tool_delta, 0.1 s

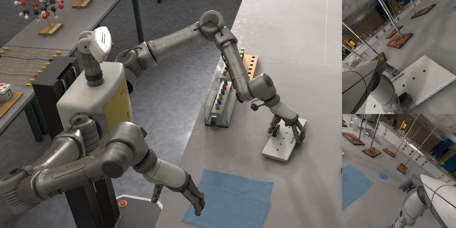R -67 881 761, 0 100 0, 96 0 -29, 104, tips 9 -10 133, 25 112 135, 7 113 135, -11 113 131. L 342 1161 1299, 0 100 0, -87 0 50, 104, tips 9 11 133, 26 -112 135, 7 -113 135, -11 -44 71. Base. Camera 1184, -6 61 79, 100 9 0

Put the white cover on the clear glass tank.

R500500500 L500500500t500499500i500502500m500502500r500500500 B500500500
